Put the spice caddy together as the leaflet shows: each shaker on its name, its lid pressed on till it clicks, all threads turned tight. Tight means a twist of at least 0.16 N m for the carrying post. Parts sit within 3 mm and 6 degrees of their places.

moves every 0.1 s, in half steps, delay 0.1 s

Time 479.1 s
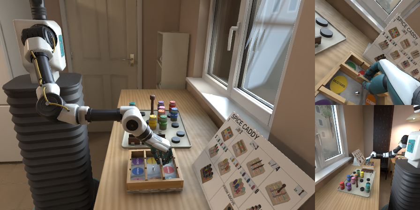C521 R510633423505600498599495509004t515537624i524556625m506556625r490543556l478542551e404579432

R499504502500500500500
R497500501t502509497i499495498m500496498
R497500501t501503499i500498499m500499499
R497502501t500499500i500501500m500501500
Rt500497500i500503500m500503500
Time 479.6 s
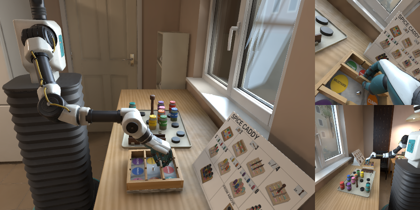C521 R510634423505600498599495509004t515537624i524556625m506556625r490543556l478542551e405579433

Rt500495500i500505500m500505500
hold
Ri500503500r500499502l500499502
Rr500497504l501498503
Rr500498506l501498506
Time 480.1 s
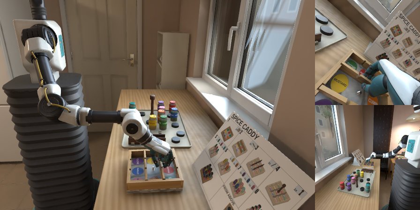C521 R510635423505600498600495509015t515532625i524561625m506562625r490543556l478542551e405579433

R499492502r500499504l500500504
R499474502500502500500l500500503
R499452504500508500500r500500502l500500502
R500438513501520498500
R500434522501532498500t500501500r500500504l501499502
